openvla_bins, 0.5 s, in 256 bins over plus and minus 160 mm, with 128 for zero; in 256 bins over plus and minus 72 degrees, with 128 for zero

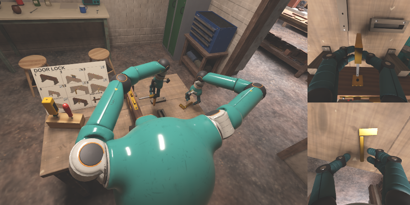R 282 -10 1105, -11 66 75, -65 -61 45, 40, tips 0 -29 145, 12 28 147, -12 28 146. L 0 -48 984, -23 68 69, 35 72 -60, 12, tips 0 14 145, 12 -15 146, -12 -15 146. Base. Camera 856, 11 -65 -75

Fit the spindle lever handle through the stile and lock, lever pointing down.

128 128 128 128 128 128 80 128 128 128 128 128 128 128 128 128 112 132 119 129 128 130 0 128 128 128 128 128 128 128 128 128 128 128 128
